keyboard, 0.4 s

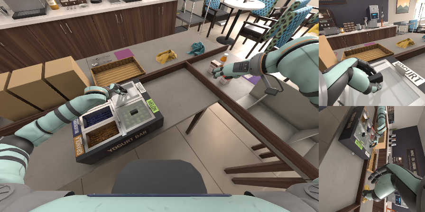R 258 298 347, 12 82 56, -98 0 21, 28, tips 13 19 104, 18 60 105, 3 60 106. L -216 478 425, 52 80 31, 50 1 -86, 25, tips 12 -21 105, 20 -59 105, 6 -59 105. Base. Head 0 50. Camera 607, 0 83 56, 100 0 0

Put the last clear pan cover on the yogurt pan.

L> r4 z3
